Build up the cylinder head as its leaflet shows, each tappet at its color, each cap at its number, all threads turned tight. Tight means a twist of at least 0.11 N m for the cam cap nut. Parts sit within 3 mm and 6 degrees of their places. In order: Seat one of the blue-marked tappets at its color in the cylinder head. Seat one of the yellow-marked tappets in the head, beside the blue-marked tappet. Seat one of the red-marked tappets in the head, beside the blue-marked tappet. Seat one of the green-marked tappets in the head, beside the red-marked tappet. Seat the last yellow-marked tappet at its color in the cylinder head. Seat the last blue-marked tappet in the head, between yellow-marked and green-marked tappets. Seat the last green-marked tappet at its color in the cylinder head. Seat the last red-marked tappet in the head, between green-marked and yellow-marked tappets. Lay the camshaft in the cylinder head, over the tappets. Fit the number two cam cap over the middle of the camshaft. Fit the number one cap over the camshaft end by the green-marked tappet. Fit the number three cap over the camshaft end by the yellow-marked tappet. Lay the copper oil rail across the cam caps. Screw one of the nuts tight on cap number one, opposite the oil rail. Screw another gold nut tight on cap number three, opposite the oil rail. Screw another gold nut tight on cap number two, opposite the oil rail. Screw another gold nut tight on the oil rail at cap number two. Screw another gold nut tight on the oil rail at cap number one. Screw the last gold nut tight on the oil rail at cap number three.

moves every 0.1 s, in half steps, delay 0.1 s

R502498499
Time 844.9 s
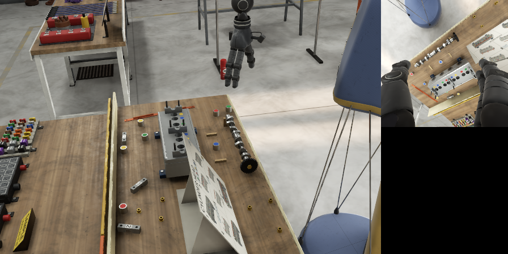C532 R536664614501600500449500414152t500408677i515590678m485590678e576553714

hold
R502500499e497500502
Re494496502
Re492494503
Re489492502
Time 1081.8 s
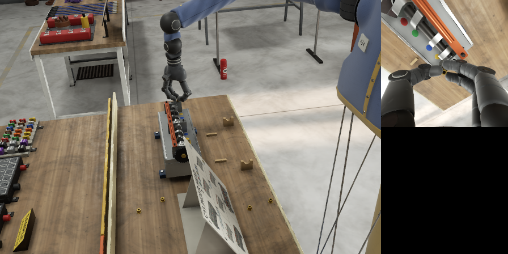C532 R469722676500600500424500565001t500485659i515505657m485513661e560604725

hold
R504496495501478502500t500504498m500492496
R506496494501454502500t500501500m500497499e500494500
R508498495500430500500t500499500i500501500m500501500e496490498
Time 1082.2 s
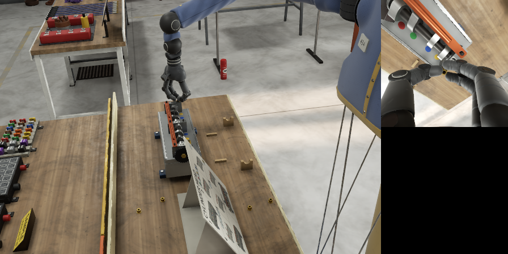C532 R469722676500600500423500564001t500485659i515505657m485513661e560604725

R508498495500412500500t500497500i500502500m500502500
R508498495500402500500t500496500i500504500m500504500
R509498499500402500500i500504500
R509496499500404500500m500503500e498494501
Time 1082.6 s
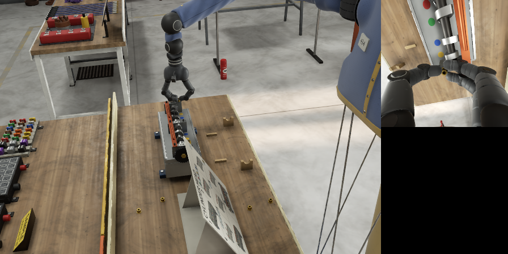C532 R470722675500600500400500508006t500483659i515507657m485515661e560603726

R509496499500404500500i500506501m500501500e496490501
R507494500500404500500t500501500i500506502m500500499
R508496502502402499500i500505502m500499499
R508498502502404499500i500503502
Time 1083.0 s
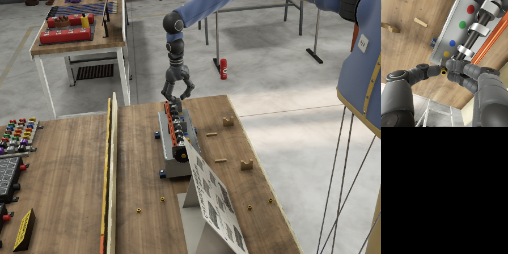C532 R472722675499600500420499440011t500481659i515513658m485517661e561601726

R506496501500404500500i500502501e497492502
R505496504500402500500
R503496505500404500500
R503498505502404499500
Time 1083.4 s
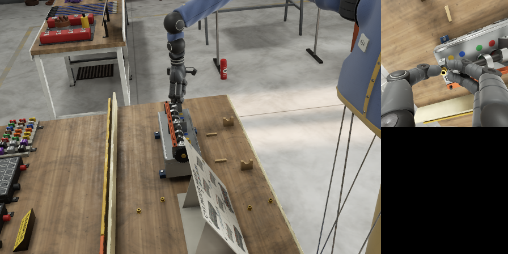C532 R473722676500600500481500402011t500482659i515516660m485517660e562599727

R502496506502404499500e494492499
R501496504500406500500
R499496503500406500500
R501496504500406500500e496494498
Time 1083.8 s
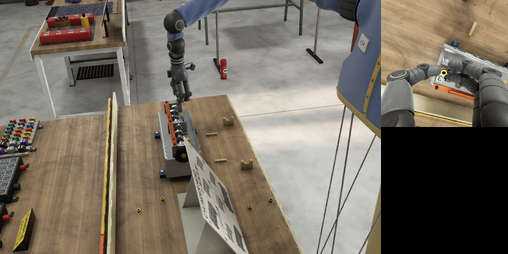C532 R472722678500600500550500413012t500482659i515516660m485517660e562598727

R498496504500404500500
R497496502500404500500
R497498499502404499500e488490493
R494496499501404502500
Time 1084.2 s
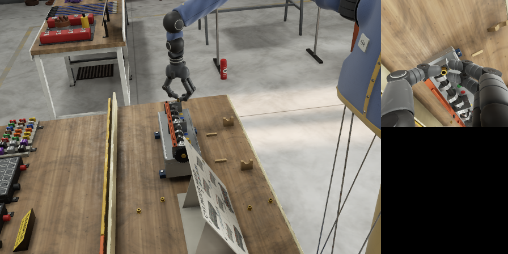C532 R472722679500600500594500467012t500482659i515516660m485517660e561597726

R494494499501404502500
R497496499500404500500e491492494
R498496497500404500500
R497496495500404500500
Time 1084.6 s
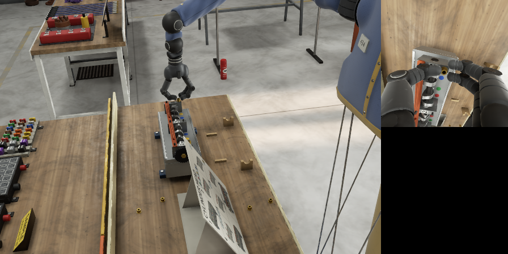C532 R470723679500600500592500538012t500482659i515516660m485517660e559594725

R497496492502404499500e482490488
R496496493500404500500e481486486
R497496492500404500500e486488490
R502496492500404500500e490492492
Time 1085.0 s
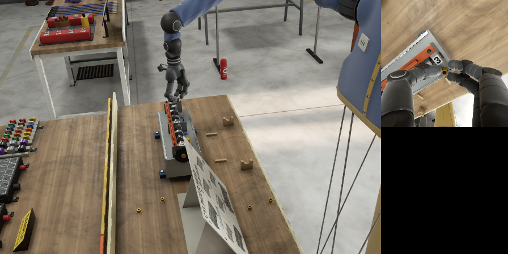C532 R469722678500600500544500590012t500482659i515516660m485517660e557591723

R502496492500412500500
R501496494500444500500
hold
R503496498
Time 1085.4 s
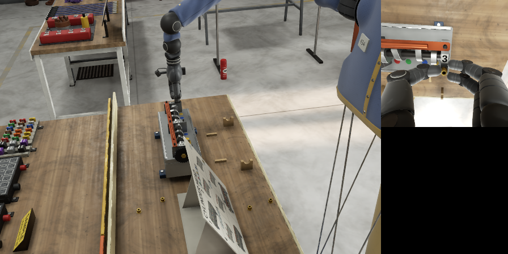C532 R468722677500600500485500599012t500482659i515516660m485517660e556589722

hold
Rt500504500i500496500m500496500
R503496498501502502500t500505500i500495500m500495500
R502496499501506502500t500505500i500495500m500495500
R502496499500510500500t500499500i500495500m500495500
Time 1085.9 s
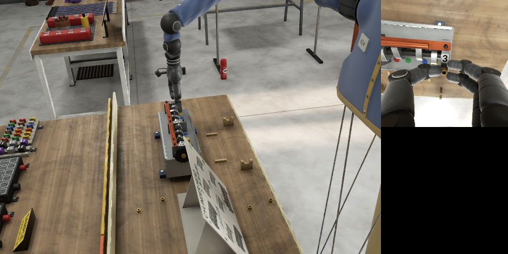C532 R469722677500600500485500599006t500485659i515513660m485514660e556589722

R503498501500516500500i500495500m500499499
R503498501500524500500t500502498i500500499m500498498
R503496501500536500500t500505497i500499498m500496497
R504496502500562500500t500508496i500498497m500494497e501510502
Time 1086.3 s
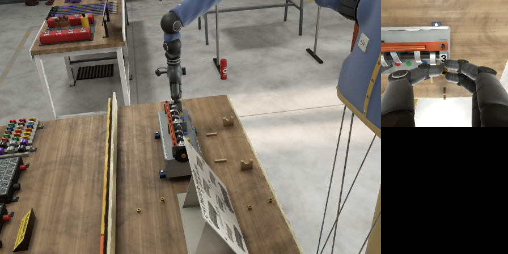C532 R469722677500600500497500600004t500484659i515508660m485513660e556590723

R505496504501584502500i500497498
R506496506501594502500m500493497e506512506
R508496505498596501500t500508496i500498500e505510504
R509496503498596501500m500492496
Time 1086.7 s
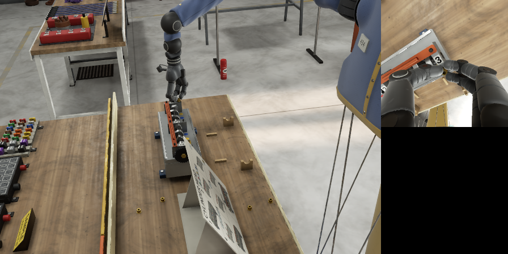C532 R469722678500600500551500586002t500486659i515506657m485514661e558592724

R510496501500596500500
R510498501500596500500
R511498498500596500500
R512498497500596500500
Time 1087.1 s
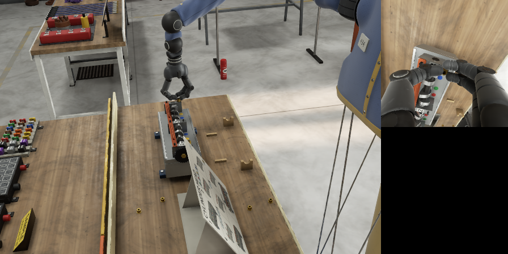C532 R470722679500600500595500530001t500486659i515505657m485514661e560595725

R511498495500596500500e501504502
R510498493500594500500e498502501
R510498493500594500500e500508500
R509498492500596500500e499514498
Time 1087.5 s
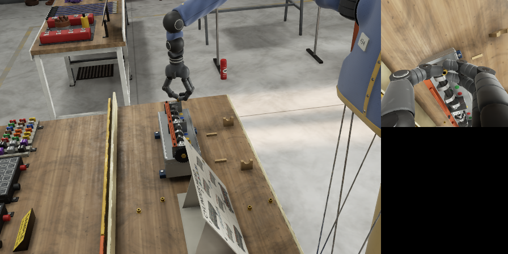C532 R471722679500600500592500460001t500486659i515505657m485514661e561596726

R508496490500596500500e498510501
R507496488500596500500
R504498488500594500500
R504498488500596500500
